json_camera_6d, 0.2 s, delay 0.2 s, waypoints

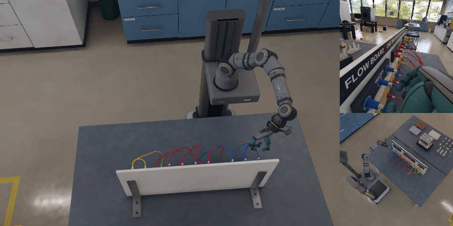R 405 175 1423, -1 95 32, -100 -3 7, 15, tips 14 20 90, 14 59 92, 5 36 63. Base. Camera 1574, -3 -54 -84
{"arm": {"position": [0.405, 0.175, 1.423], "rotation": [-0.081, 0.320, -0.944, -0.997, -0.033, 0.074], "gripper": 0.015, "thumb": [0.014, 0.020, 0.090], "index": [0.014, 0.059, 0.092], "middle": [0.005, 0.036, 0.063]}, "base": [0.000, 0.000, 0.000]}

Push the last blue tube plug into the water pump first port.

{"arm": {"position": [0.425, 0.124, 1.437], "rotation": [-0.006, 0.320, -0.947, -0.999, 0.045, 0.022], "gripper": 0.015, "thumb": [0.013, 0.020, 0.090], "index": [0.014, 0.059, 0.091], "middle": [0.006, 0.036, 0.063]}, "base": [0.001, 0.000, 0.000]}
